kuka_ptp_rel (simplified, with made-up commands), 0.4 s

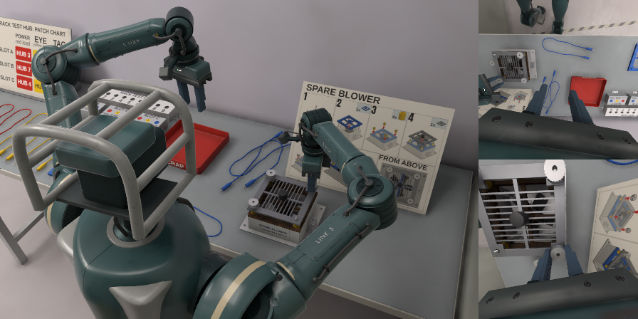R joints 101 16 -103 73 -77 84 -59, 535 -63 110, 0 1 -100, 92 40 0, 25. L joints 147 41 -117 95 -48 100 -132, 398 209 354, 1 -1 -100, 0 100 -1, 42. Torso joints 365. Base. Camera -224 -486 968, 56 50 -66, 62 -78 -7

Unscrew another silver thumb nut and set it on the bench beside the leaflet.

R: PTP_REL {A1 -1.05, A2 0.01, A3 1.81, A4 -0.32, A5 -1.41, A6 1.39, A7 -44.68}
R: GRIP(17.7)
L: PTP_REL {A1 -0.07, A2 -0.02, A3 -0.02, A4 -0.04, A5 -0.03, A6 -0.03, A7 -0.03}
